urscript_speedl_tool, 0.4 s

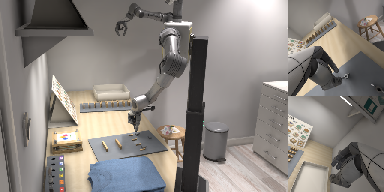R -181 220 2406, 0 100 1, -100 0 6, 22, tips 15 32 134, 26 70 136, 7 70 135, -11 43 71. L -34 712 1607, -1 100 0, 32 0 -95, 5, tips 16 -35 134, 17 -66 136, 7 -47 80, -11 -44 72. Base. Camera 772, 1 30 95, 100 -2 0

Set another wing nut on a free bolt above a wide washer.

speedl(in_tool([0.001, -0.001, -0.001, 0.00, 0.00, 0.00]), a=5) # right
rq_move(202) # right
set_thumb([0.000, 0.000, 0.000]) # right
set_index([0.000, 0.000, 0.000]) # right
set_middle([0.000, 0.000, 0.000]) # right
set_ring([0.000, 0.000, 0.000]) # right
speedl(in_tool([0.003, 0.001, 0.003, 0.01, 0.00, 0.02]), a=5) # left
rq_move(242) # left
set_thumb([0.000, 0.000, 0.000]) # left
set_index([0.000, 0.000, 0.000]) # left
set_middle([0.000, 0.000, 0.000]) # left
set_ring([0.000, 0.000, 0.000]) # left
set_base([0.000, 0.000, 0.000])
